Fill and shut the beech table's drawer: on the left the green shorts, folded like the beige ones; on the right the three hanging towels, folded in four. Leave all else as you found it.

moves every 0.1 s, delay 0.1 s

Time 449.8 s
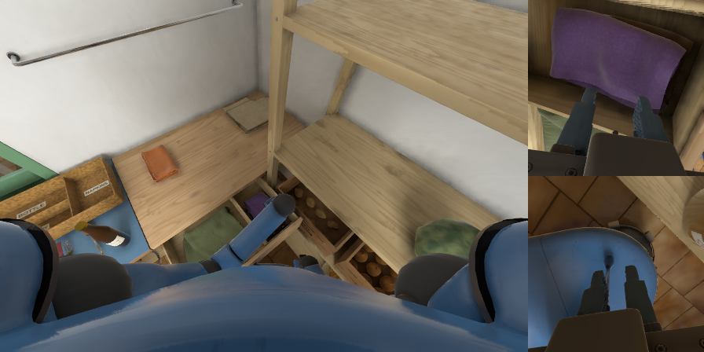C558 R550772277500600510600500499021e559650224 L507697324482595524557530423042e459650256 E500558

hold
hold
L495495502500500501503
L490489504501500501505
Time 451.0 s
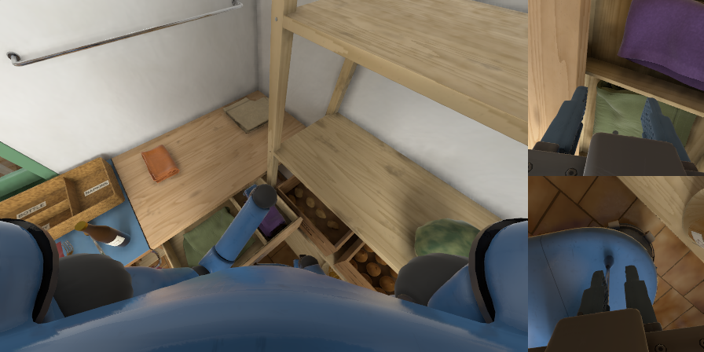C558 R549772277500600510600500499021e559650224 L485678332473589536554545428059e453651253 E500558

L462490510
L461491510501500501505
L459491510
L459492510501500501503
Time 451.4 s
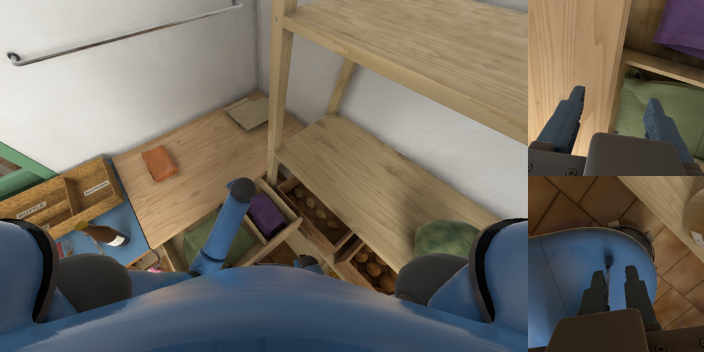C558 R549772277500600510600500499021e559650224 L468673337473589537553546429064e450652250 E500558

L459493511
L458494511501500501503
L458495512
L459497512
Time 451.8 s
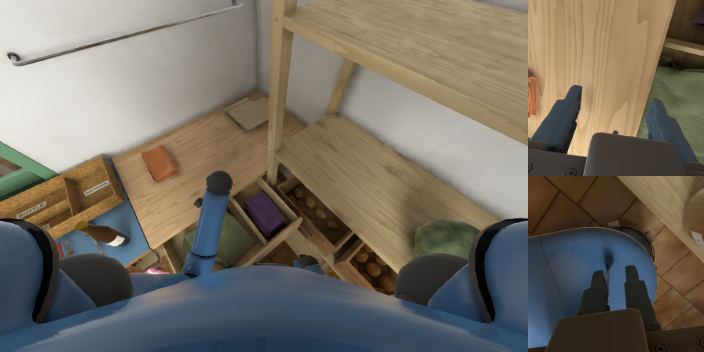C558 R549772277500600510600500499021e559650224 L449670342472588538552547429070e448652249 E500558

L460498513
L460499513
L461500514499499500500
L461501515497499499503
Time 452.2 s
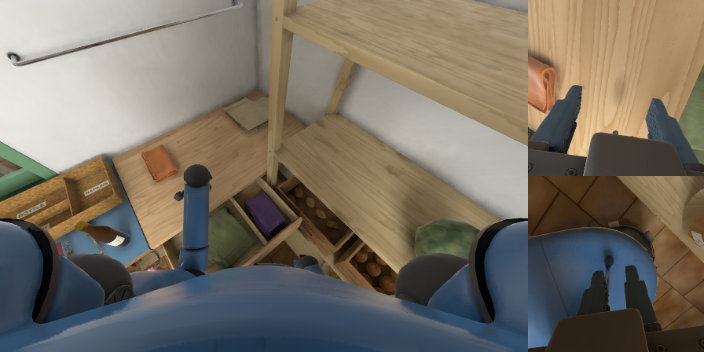C558 R549772277500600510600500499021e559650224 L431670348472588538553547429070e447652252 E500558

L460502516497500498500
L461503516498500498500
L461503516498500498500
L461504517497500498500
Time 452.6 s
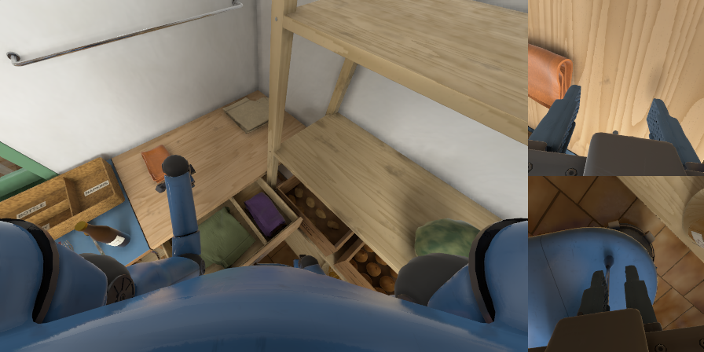C558 R549772277500600510600500499021e559650224 L414671355475591534554542427073e444650262 E500558

L463505517497500498500
L464505518498500499500
L465505518498500499500
L466507517497500498500
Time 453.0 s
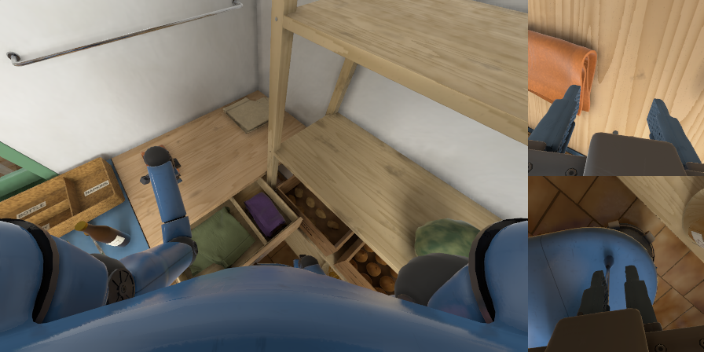C558 R549772277500600510600500499021e559650224 L397674363478593530555538426073e437647273 E500558

L468512517496499497500
L470516517495499496500
L474518516496500497500
L479519514497500498500
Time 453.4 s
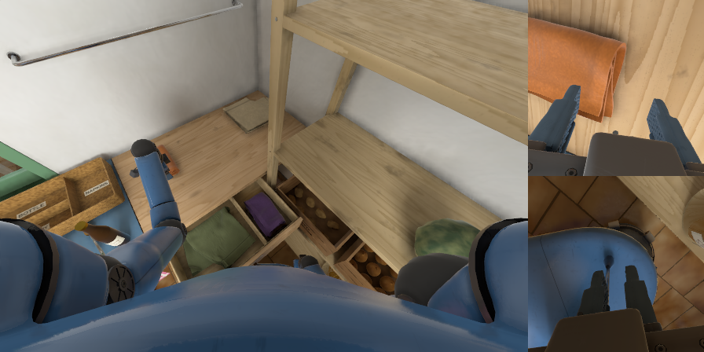C558 R549772277500599510600500499021e559650224 L385679370482595524557530424073e428641285 E500558

L485516510497500498500
L490510507
L495505504
L499501500500500500500
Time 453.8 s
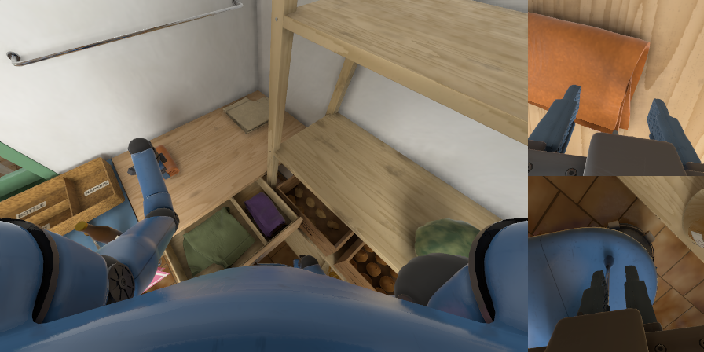C558 R550772277500600510600500499021e559650224 L377686375485597520558525422073e423635292 E500558

L500499500
hold
L500500500
L500501500499500499500
L499503501
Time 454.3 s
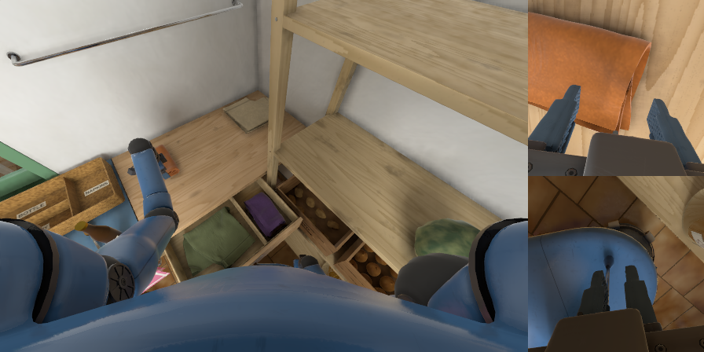C558 R549772277500600510600500499021e559650224 L377686375485597520558525422073e422635292 E500558

L498506502498500499500
L499509502497500498500
L499510502496500497500
L499511501496500497500
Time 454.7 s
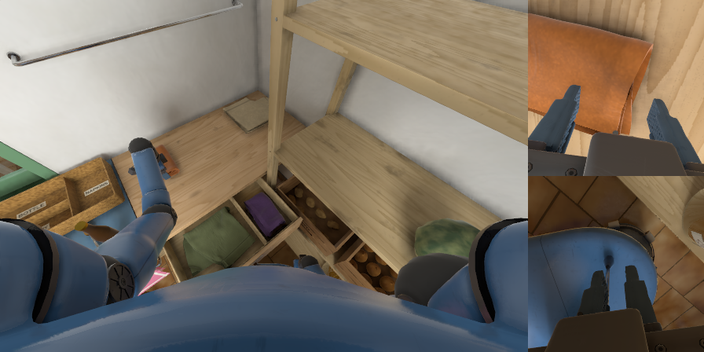C558 R549772277500600510600500499021e559650224 L376688376487598518558522422073e421633295 E500558

L500511500
L500510500499500499500
L500508500
L500505500
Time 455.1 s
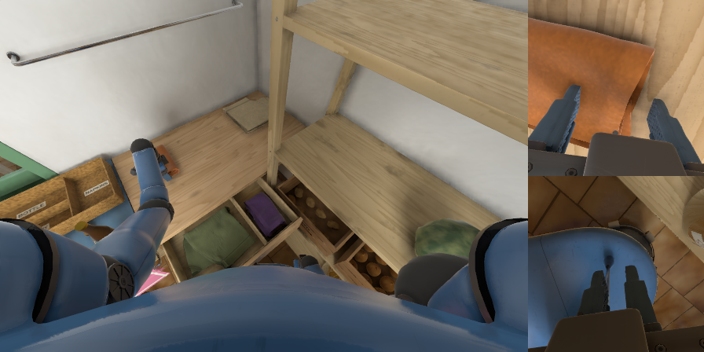C558 R550772277500600510600500499021e559650224 L376694376490599513559516421073e419630298 E500558

L500503500
hold
hold
L500501499500500500492
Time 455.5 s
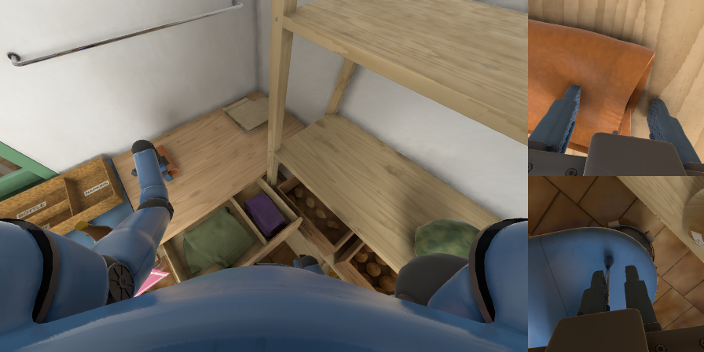C558 R549772277500599510600500499021e559650224 L376695376490599513559516421073e419630298 E500558

hold
hold
hold
L500501500500500500493
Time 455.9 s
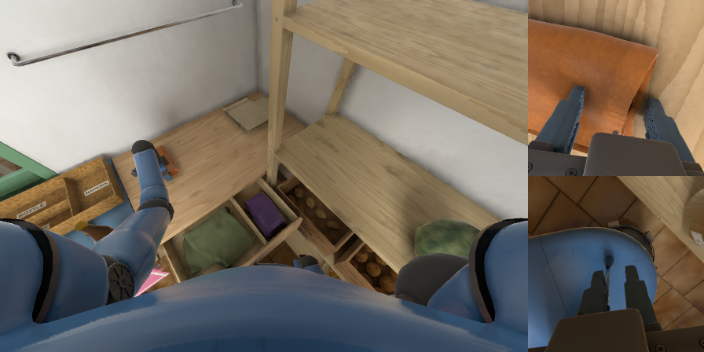C558 R549772277500600510600500499021e559650224 L376695376490599514559517421065e419630298 E500558

L499501501
L499501502501500500491
L498501503501500501500
L498502503501500501494
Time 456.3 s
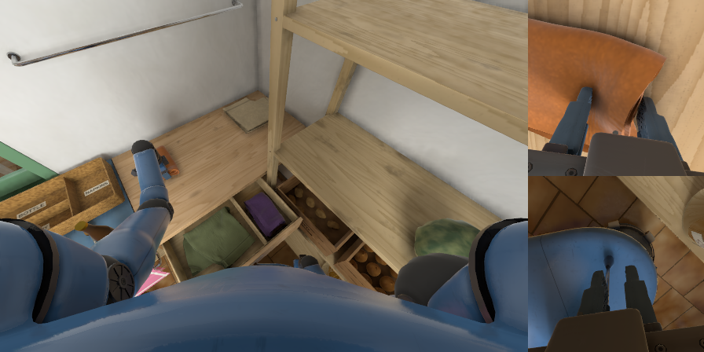C558 R549772277500599510600500499021e559650224 L375695377489598515559519421050e419630298 E500558

L497501503502500501500
L498501503502500502492
L497501503503500502500
L498502503503500502493
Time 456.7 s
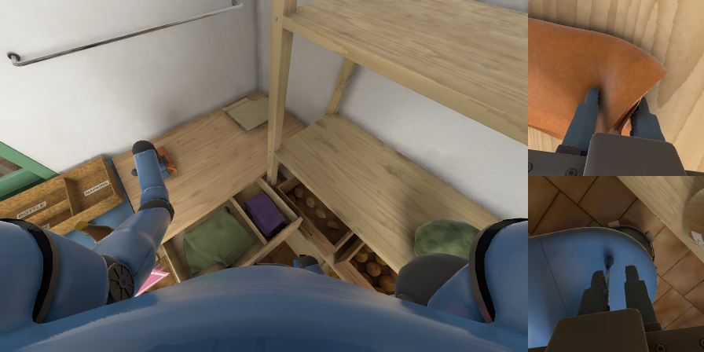C558 R549772277500599510600500499021e559650224 L374695378486597518558523422036e419630298 E500558

L497501503503500502500
L498501503504500503493
L497501504505500504500
L497502503505500504492
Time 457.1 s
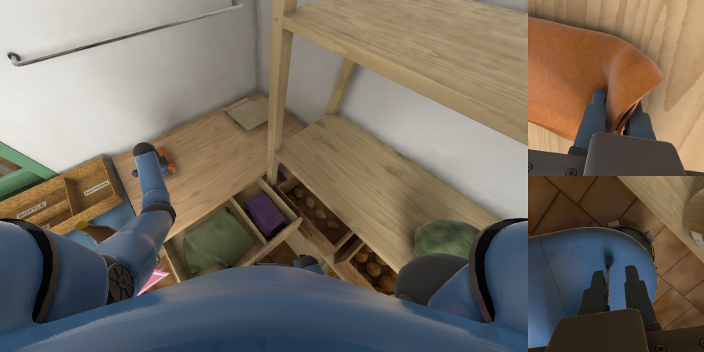C558 R549772277500599510600500499021e559650224 L373694380483596524557529423023e420632296 E500558

L497501504505500504500
L497501504504500503500
L497502504
L497501503501500501500
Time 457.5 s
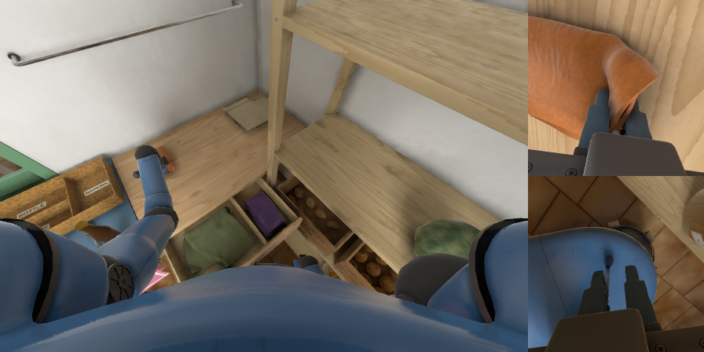C558 R549772277500599510600500499021e558650224 L372694381478593530556537426017e422634293 E500558

hold
L500501501
L500501501500500500491
L500501501500500500491
L500501500500500500491
